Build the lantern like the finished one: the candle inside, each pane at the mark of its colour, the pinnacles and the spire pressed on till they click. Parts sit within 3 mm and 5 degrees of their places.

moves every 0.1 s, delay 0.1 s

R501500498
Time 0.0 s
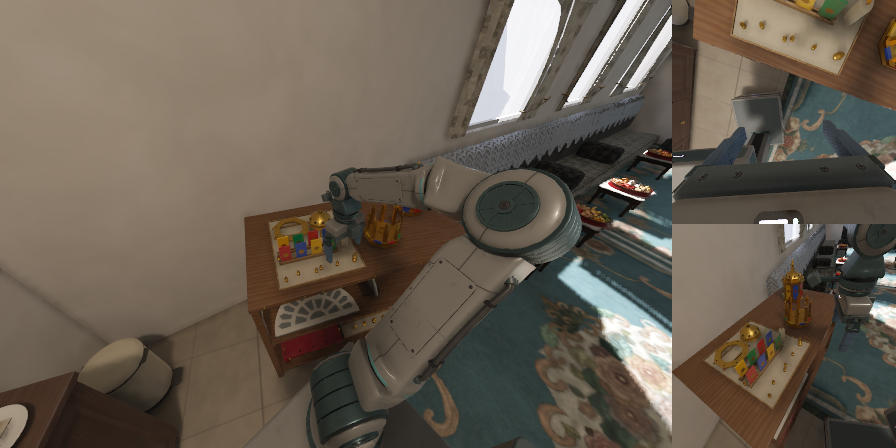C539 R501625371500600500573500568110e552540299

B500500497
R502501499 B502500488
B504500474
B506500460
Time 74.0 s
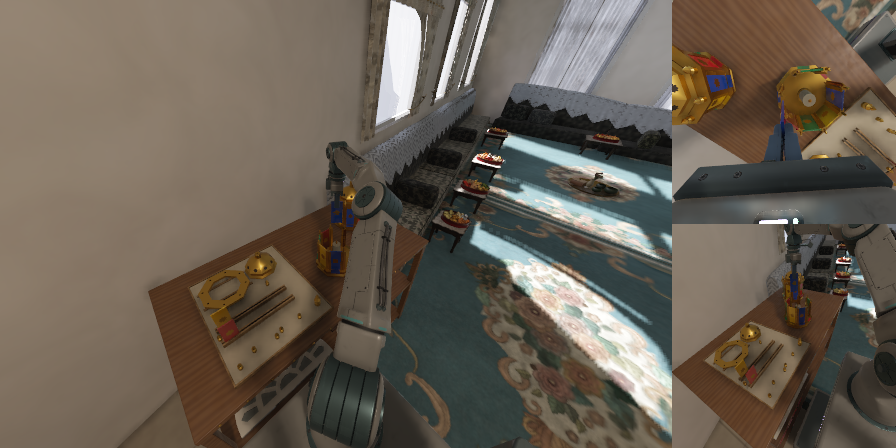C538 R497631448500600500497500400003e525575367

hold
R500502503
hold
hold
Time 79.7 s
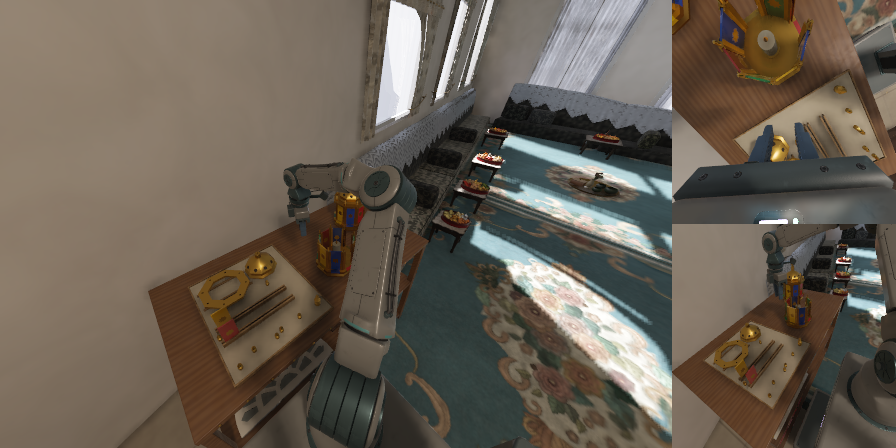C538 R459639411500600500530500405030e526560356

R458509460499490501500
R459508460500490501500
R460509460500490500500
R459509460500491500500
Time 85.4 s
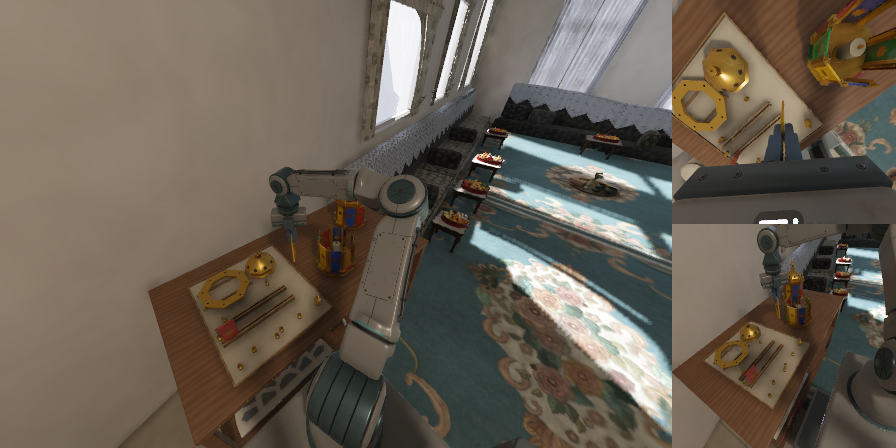C538 R459634400499600500599501513003e538567357

R545496538500480499500e511509500
R545495539500480499500
R544496539500480500500
R545497539500480500500
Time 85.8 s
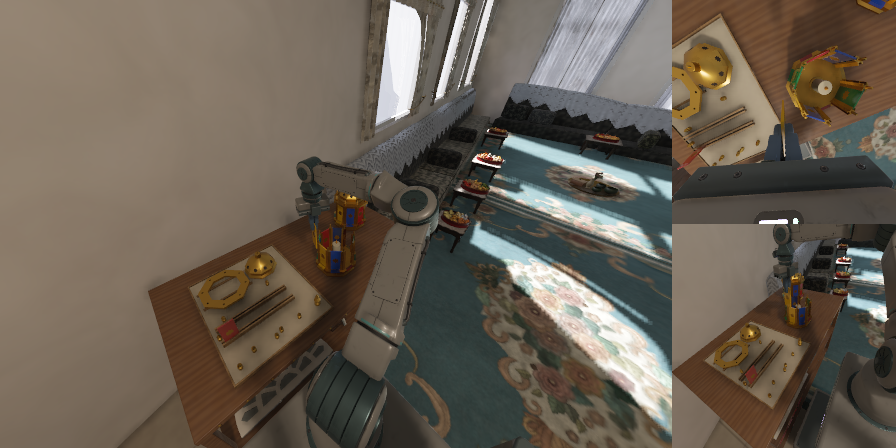C538 R480632417500600499590501544003e547576359

R545498538501481500500
R544498539501483500500
R544500538500487500500
R542502537500493499500
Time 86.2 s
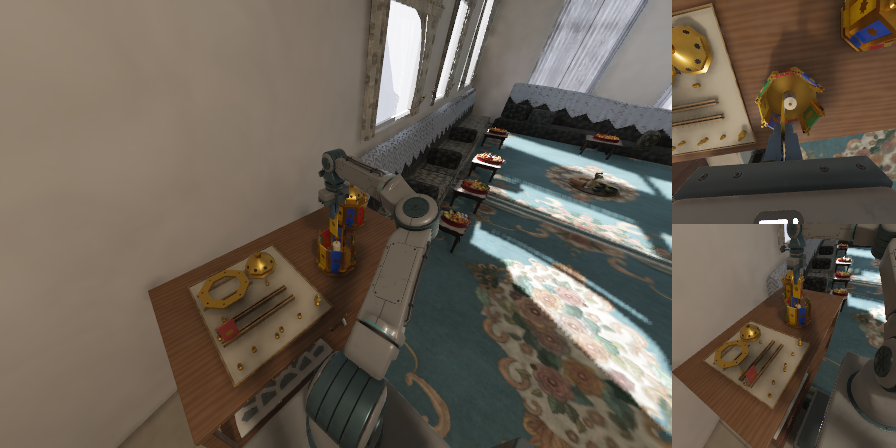C538 R498630432499600499576501565003e547582362

R534505531501497499500
R522508522
R511509512
R504505506500500500500
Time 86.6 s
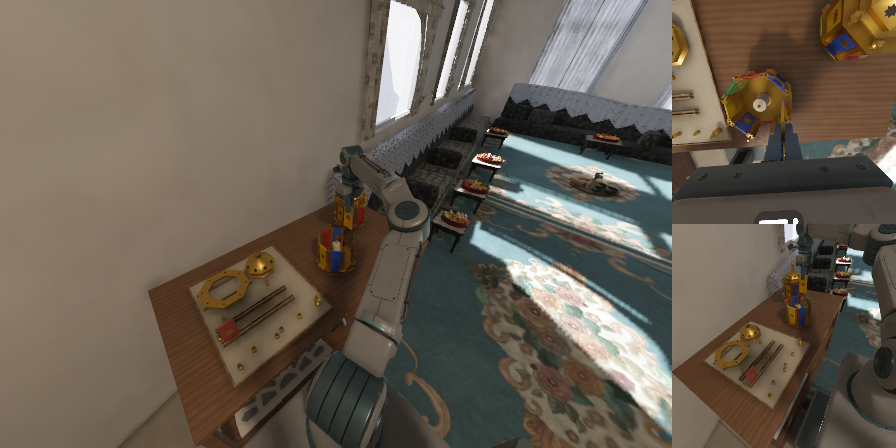C538 R509632442499600499573501568003e545586364

hold
hold
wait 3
R500501504
hold
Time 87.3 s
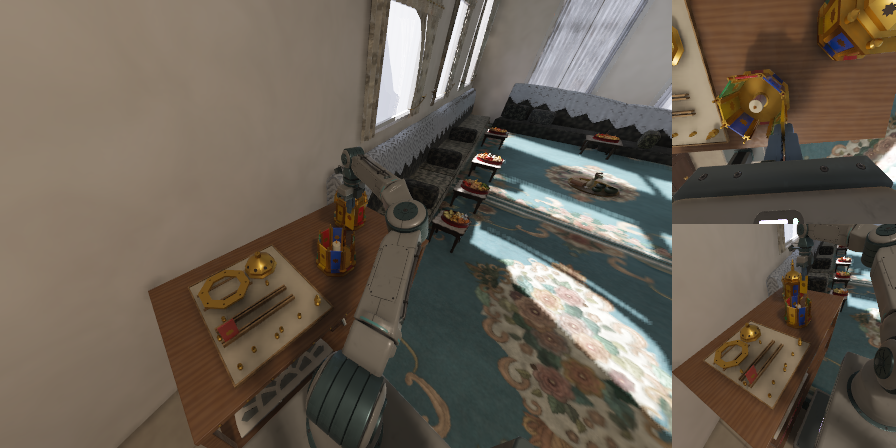C538 R510633443500600499573501568003e545586364

hold
hold
R501507503
R500514504
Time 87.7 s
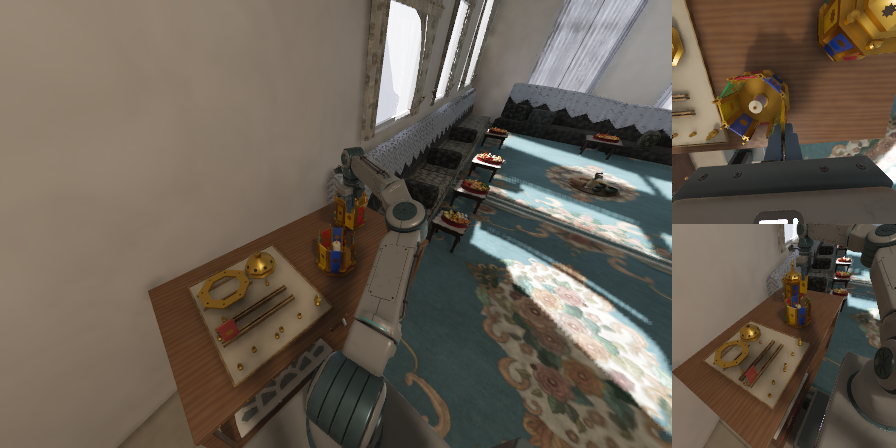C538 R510634443500600500573501568003e544587365

R501516504
R501513503
R501510502
R500508503e505496496
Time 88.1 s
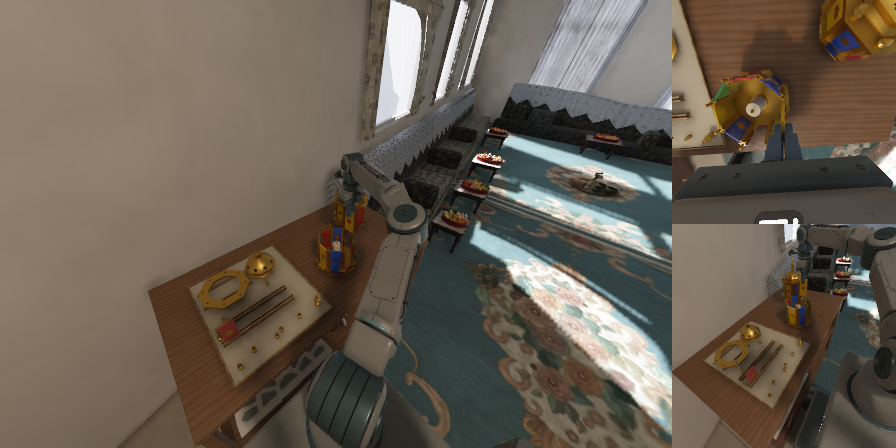C538 R510639443500600499573501568003e545589365

R501505503
hold
hold
hold
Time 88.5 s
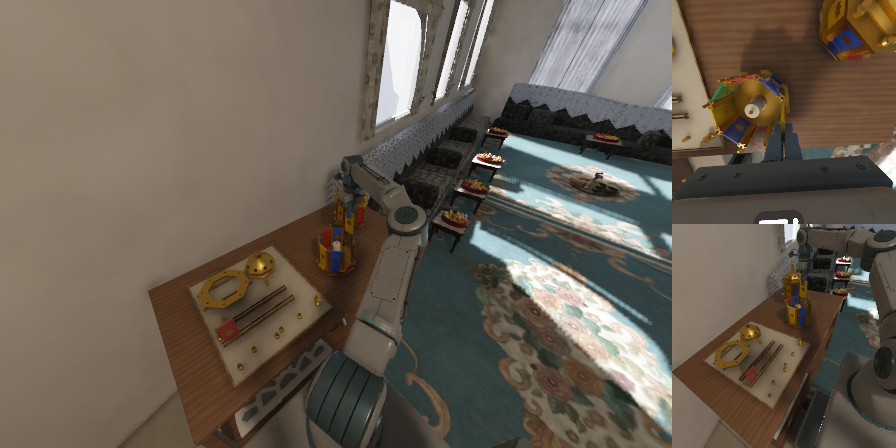C538 R510641444500600499573501568003e546591365

R500512502
R500525502e506495495
R501537502e506496496
R501541503e504495496
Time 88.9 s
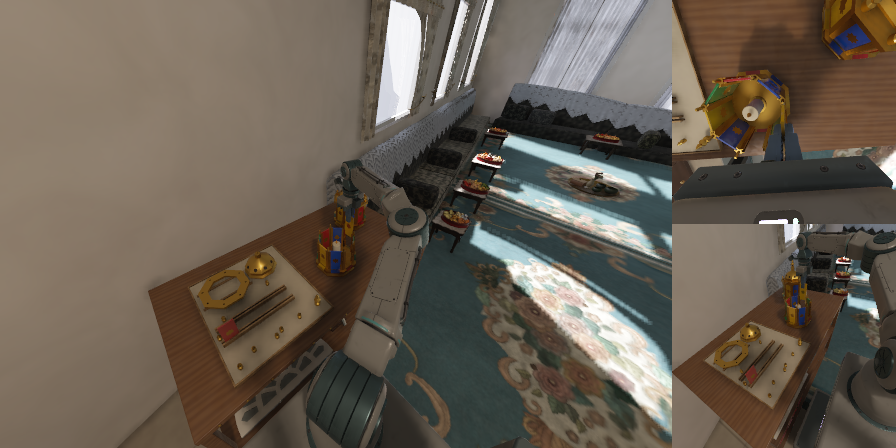C538 R510649443500600499573501568003e547592365

R500543502e503496497
R500541502e503499498
R500532502e502497498
R501520503e501493497
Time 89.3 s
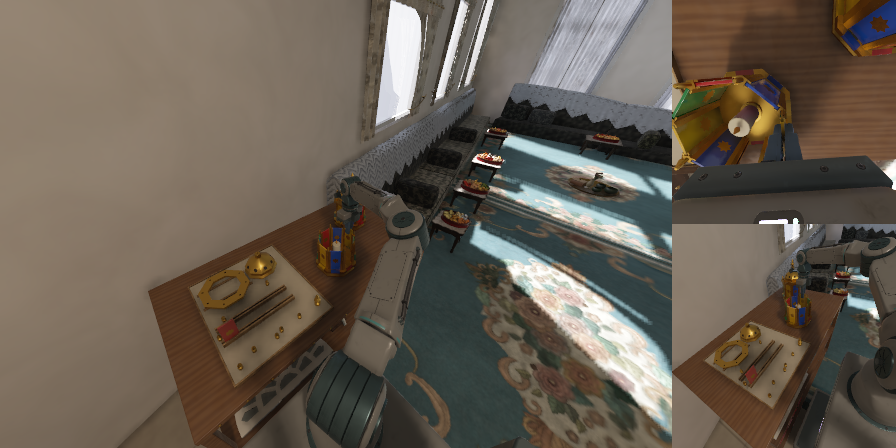C538 R510665443500600499573501568003e547596366

R501509503e501488496
hold
hold
hold
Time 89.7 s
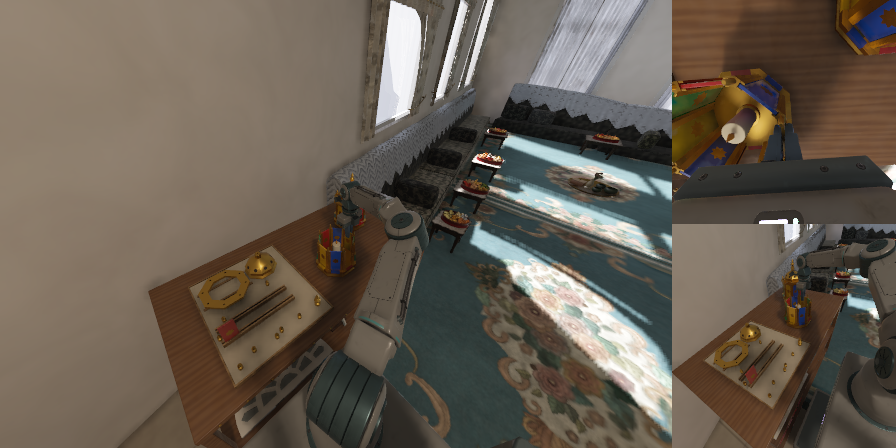C538 R510667444499600500573501568003e547597367

R500502502500500500527
hold
hold
hold
hold
